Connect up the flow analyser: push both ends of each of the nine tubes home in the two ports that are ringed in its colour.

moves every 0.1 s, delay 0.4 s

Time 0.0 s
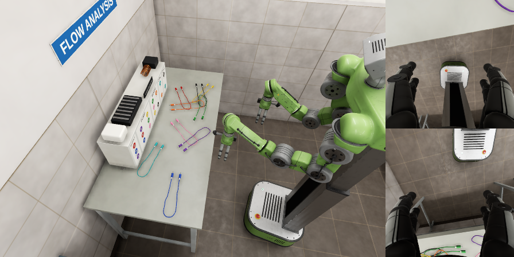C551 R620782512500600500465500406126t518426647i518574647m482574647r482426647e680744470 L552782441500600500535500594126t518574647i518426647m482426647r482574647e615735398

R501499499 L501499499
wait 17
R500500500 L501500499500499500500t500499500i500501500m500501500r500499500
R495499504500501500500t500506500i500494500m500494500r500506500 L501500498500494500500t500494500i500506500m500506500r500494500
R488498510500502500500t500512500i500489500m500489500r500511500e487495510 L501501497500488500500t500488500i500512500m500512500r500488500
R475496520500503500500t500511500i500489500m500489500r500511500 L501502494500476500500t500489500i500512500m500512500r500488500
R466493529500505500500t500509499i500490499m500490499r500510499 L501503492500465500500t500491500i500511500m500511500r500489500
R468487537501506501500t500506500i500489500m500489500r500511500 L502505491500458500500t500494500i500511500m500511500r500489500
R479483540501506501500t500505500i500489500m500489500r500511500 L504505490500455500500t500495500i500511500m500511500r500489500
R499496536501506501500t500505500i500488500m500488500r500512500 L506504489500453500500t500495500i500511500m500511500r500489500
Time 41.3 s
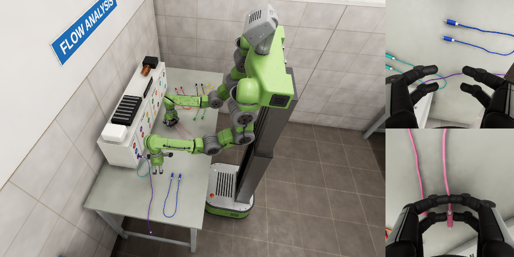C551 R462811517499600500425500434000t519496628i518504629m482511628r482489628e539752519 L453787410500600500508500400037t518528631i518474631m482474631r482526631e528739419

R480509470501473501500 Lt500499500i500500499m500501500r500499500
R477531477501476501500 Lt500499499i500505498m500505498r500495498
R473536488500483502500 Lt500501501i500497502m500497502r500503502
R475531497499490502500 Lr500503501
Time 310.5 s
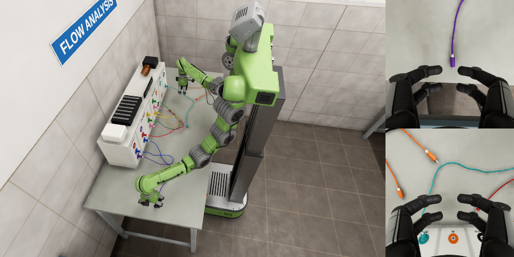C551 R482792581500600499485499401027t518479631i518521631m482521630r482479630e543737534 L447804364500600501599500485025t518521631i518479631m482479631r482521631e512745404

L503509508500499500500
L505518514500497500500
L506525517500495500500
L506530516500495500500
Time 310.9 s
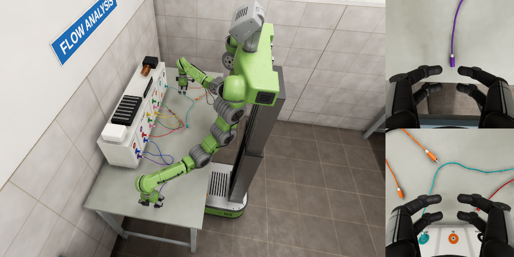C551 R482792581500600499485499401027t518479631i518521631m482521630r482479630e543737534 L447804364500600500599500485025t518521631i518479631m482479631r482521631e513745404

L505530513500496500500
L503524508
L502516504
L501508501499500501500
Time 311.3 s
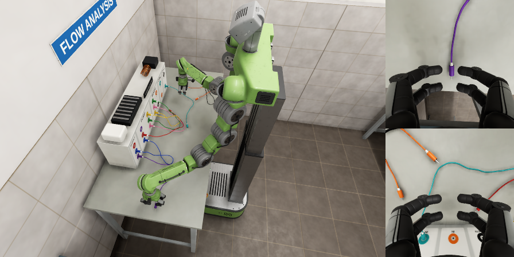C551 R482792581500600499485499401027t518479631i518521631m482521630r482479630e543737534 L448812370500600500600500490025t518521631i518479631m482479631r482521631e516749408

hold
hold
hold
Lt500494500i500505500m500505500r500495500
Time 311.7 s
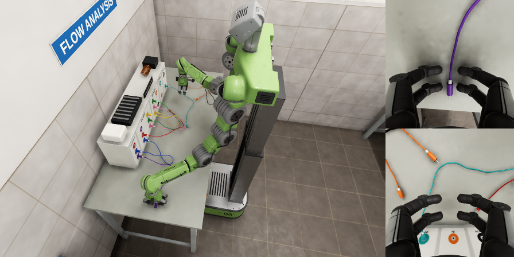C551 R482792581500600499485499401027t518479631i518521631m482521630r482479630e543737534 L449822373501600500600499493025t518521631i518479631m482479631r482521631e517750409

hold
Li500505500m500505500r500495500
Lt500497500i500505500m500505500r500495500
Li500505500m500505500r500495500
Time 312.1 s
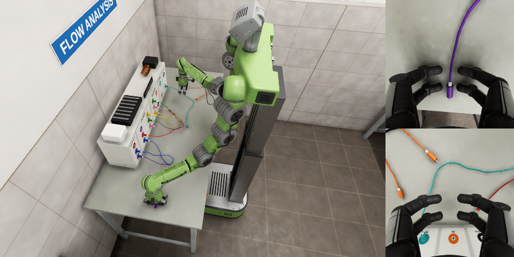C551 R482792581500600499485499401027t518479631i518521631m482521630r482479630e543737534 L449822373500600500600500493023t518519631i518480631m482480631r482520631e517750409

Lt500498500i500505500m500505500r500495500
Lt500497500i500505500m500501500r500499500
Lt500496500i500505500r500500499
Lt500496500i500505500m500500499
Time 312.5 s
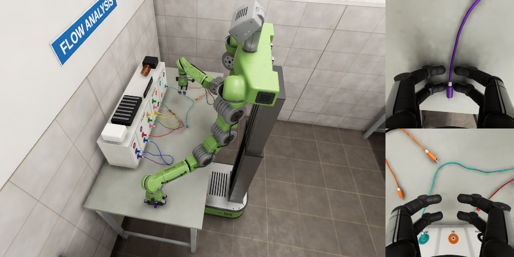C551 R482792581500600499485499401027t518479631i518521631m482521630r482479630e543737534 L449822372500600500600500493010t518514631i518487631m482486631r482514631e517750409

Lt501496500i500505500
Lt501496500i500505500
Lt500496500i500506500
Lt500495499i500506499
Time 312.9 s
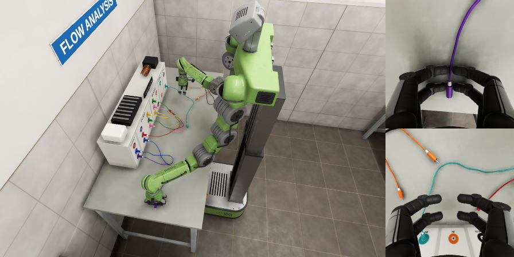C551 R482792581500600499485499401027t518479631i518521631m482521630r482479630e543737534 L449822373500600500600500493002t518510631i518492631m482486631r482514631e517750409

Lt500494495i500510493m500509495r500491495
Lt500483486i500525478m500525483r500475483
Lt500475476i500535462m500535468r500465469
Lt500473474i500537458m500536465r500464466
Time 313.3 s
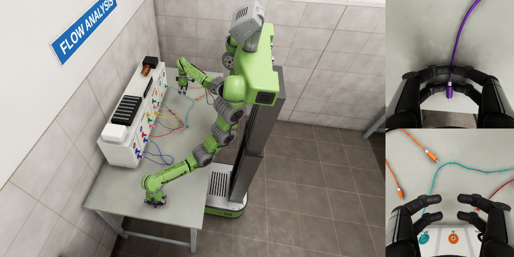C551 R482792581500600499485499401027t518479631i518521631m482521630r482479630e543737534 L449821373500600500600500493000t518509632i518494632m482486631r482514630e517750409

Lr500465467
Lt499475477i500536460m500536466r500465468
Li500536461
Lt499475478m500535467
